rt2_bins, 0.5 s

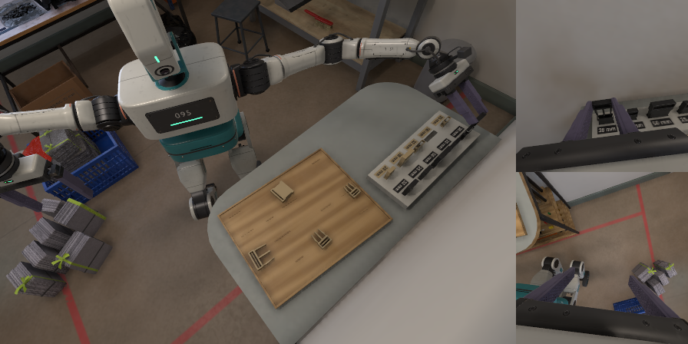R 330 -350 232, 0 0 -100, 0 -100 0, 128. L 333 878 117, 77 39 -50, 45 -89 -1, 45. Base. Camera 746 157 833, -50 2 -87, 23 97 -11

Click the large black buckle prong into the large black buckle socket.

0 128 128 128 128 128 128 0 128 128 120 128 126 128 185 128 128 128
